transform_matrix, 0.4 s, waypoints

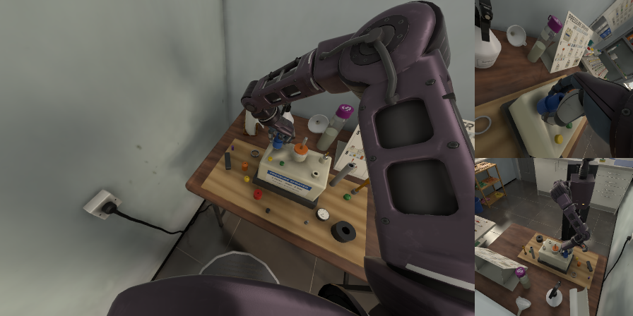R 529 -86 190, 0 0 -100, 14 -99 0, 32, tips 12 16 104, 20 60 105, 4 61 106, -8 35 47, -18 34 43. Base. Camera 125 8 611, 59 7 -80, 12 -99 0
matrix: 0.990 0.138 -0.002 0.529 0.138 -0.990 0.003 -0.086 -0.001 -0.004 -1.000 0.190; gripper: 0.032; thumb: 0.012 0.016 0.104; index: 0.020 0.060 0.105; middle: 0.004 0.061 0.106; ring: -0.008 0.035 0.047; little: -0.018 0.034 0.043
base: 0.000 0.000 0.000

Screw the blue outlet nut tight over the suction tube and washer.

matrix: 0.710 0.704 -0.005 0.529 0.704 -0.710 0.001 -0.086 -0.003 -0.004 -1.000 0.190; gripper: 0.037; thumb: 0.012 0.014 0.104; index: 0.020 0.064 0.105; middle: 0.004 0.064 0.106; ring: -0.008 0.035 0.050; little: -0.019 0.034 0.046
